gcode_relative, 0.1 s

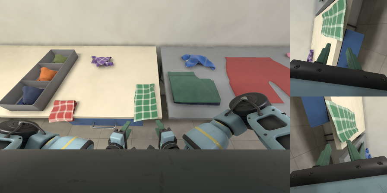R 359 -65 827, 86 24 -44, 45 0 89, 43. L 353 84 827, 86 -27 -43, -44 0 -90, 43. Base. Head 0 54. Camera 163 0 1351, 59 0 -81, 0 -100 0

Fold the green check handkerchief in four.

T1 G91 G1 X-1.6 Y-0.9 Z-4.6 A0.2 B-2.9 C0.0 S43.3
T2 G91 G1 X-2.0 Y-0.3 Z-5.1 A0.0 B-3.2 C0.0 S42.7
